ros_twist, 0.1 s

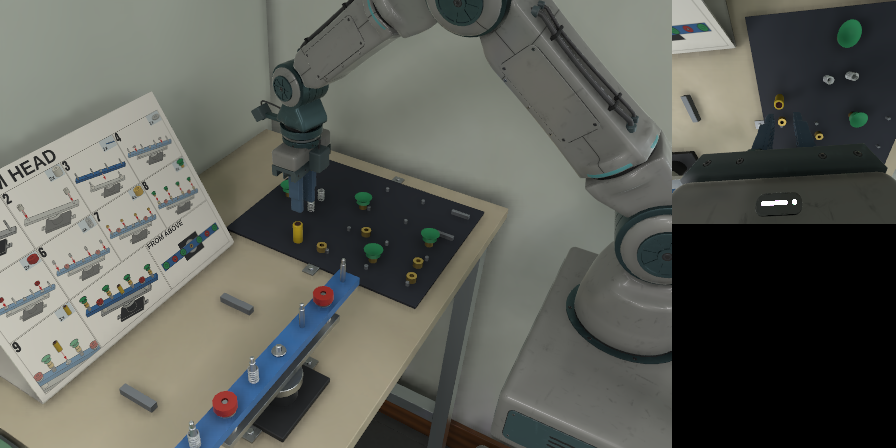R 608 -12 89, -1 0 -100, 0 -100 0, 26. Base. Camera 97 761 738, 40 -69 -60, -86 -51 2

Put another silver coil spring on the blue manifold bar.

twist: {linear: {x: 0.089, y: -0.200, z: -0.053}, angular: {x: 0.00, y: 0.00, z: 0.00}}
gripper: {position: 0.026}
cmd_vel: {linear: {x: 0.000, y: 0.000}, angular: {z: 0.00}}
